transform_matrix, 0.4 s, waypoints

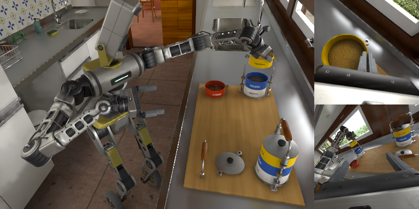R 389 -22 262, 46 88 -11, 83 -47 -30, 110. L 537 592 247, 30 64 -71, 91 -41 1, 4. Base. Camera 958 -491 791, -62 51 -60, 67 73 -7
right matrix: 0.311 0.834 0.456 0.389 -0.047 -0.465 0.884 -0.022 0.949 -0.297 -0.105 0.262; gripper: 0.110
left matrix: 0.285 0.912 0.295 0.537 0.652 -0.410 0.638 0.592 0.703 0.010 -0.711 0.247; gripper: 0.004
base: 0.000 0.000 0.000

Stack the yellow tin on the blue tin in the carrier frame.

left matrix: 0.294 0.912 0.287 0.537 0.650 -0.411 0.639 0.591 0.700 -0.001 -0.714 0.208; gripper: 0.000
